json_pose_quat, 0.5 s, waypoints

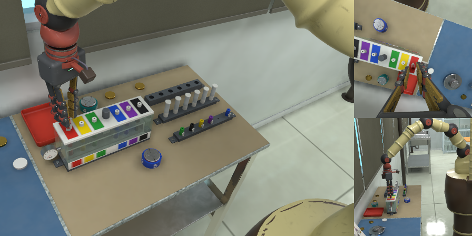R 613 345 177, -1 0 -100, -48 88 1, 21. Camera 0 447 782, 59 -41 -69, -43 -89 16
{"arm": {"position": [0.613, 0.345, 0.177], "rotation": [0.006, 0.248, -0.969, -0.004], "gripper": 0.021}}

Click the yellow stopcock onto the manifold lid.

{"arm": {"position": [0.611, 0.273, 0.198], "rotation": [0.008, 0.246, -0.969, -0.001], "gripper": 0.024}}
